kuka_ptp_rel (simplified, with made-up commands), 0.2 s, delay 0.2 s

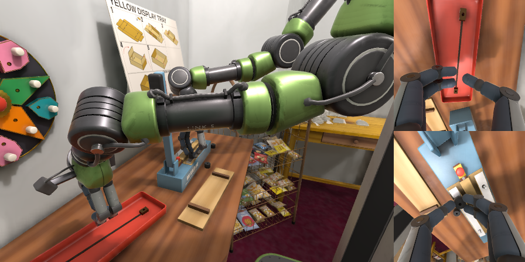R joints -29 29 51 29 -102 55, 507 67 85, 5 -3 -100, 91 -42 6, 14, tips 0 -16 145, 12 15 146, -12 15 146. L joints 25 15 70 36 -57 122, 589 390 78, 7 -2 -100, 93 -35 7, 9, tips 0 14 129, 12 -13 131, -12 -13 131. Torso joints 826. Base. Camera 296 620 382, 31 -88 -35, -94 -34 2

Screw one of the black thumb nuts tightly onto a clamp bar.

R: PTP_REL {A1 -0.41, A2 -4.37, A3 6.58, A4 -1.16, A5 12.22, A6 19.97}
R: GRIP(0.1)
L: PTP_REL {A1 0.00, A2 -0.03, A3 0.05, A4 -0.01, A5 -0.01, A6 0.01}
L: GRIP(9.1)
